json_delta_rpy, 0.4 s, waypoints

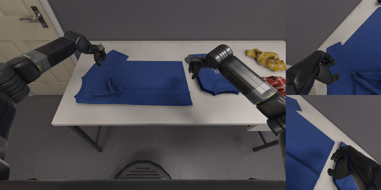R 572 -269 954, 0 0 -100, 100 0 0, 31, tips 14 24 125, 21 70 126, 4 70 126, -12 71 122, -28 73 109. L 671 242 952, 0 0 -100, -97 25 0, 32, tips 15 -23 125, 21 -70 125, 4 -70 125, -12 -71 122, -28 -73 109. Base. Head 0 54. Camera 66 0 1468, 58 0 -82, 0 -100 0

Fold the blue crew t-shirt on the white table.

{"right": {"position": {"x": -0.2, "y": -0.4, "z": -0.4}, "rotation": {"roll": 0.0, "pitch": -0.1, "yaw": 0.0}, "grip": 0.32, "thumb": {"thumb_x": 0.2, "thumb_y": 0.0, "thumb_z": 0.0}, "index": {"index_x": 0.0, "index_y": 0.1, "index_z": 0.0}, "middle": {"middle_x": 0.0, "middle_y": 0.1, "middle_z": 0.0}, "ring": {"ring_x": 0.0, "ring_y": 0.1, "ring_z": 0.0}, "little": {"little_x": 0.0, "little_y": -0.5, "little_z": 0.0}}, "left": {"position": {"x": -13.3, "y": -15.3, "z": -31.3}, "rotation": {"roll": 0.0, "pitch": -0.1, "yaw": 6.2}, "grip": 0.34, "thumb": {"thumb_x": 0.1, "thumb_y": 0.2, "thumb_z": 0.0}, "index": {"index_x": 0.0, "index_y": -1.0, "index_z": 0.0}, "middle": {"middle_x": 0.0, "middle_y": -1.0, "middle_z": 0.0}, "ring": {"ring_x": 0.0, "ring_y": -1.0, "ring_z": 0.0}, "little": {"little_x": 0.0, "little_y": -1.2, "little_z": 0.0}}, "base": {"forward": 0.2, "left": 0.1, "turn_left": 0.0}}
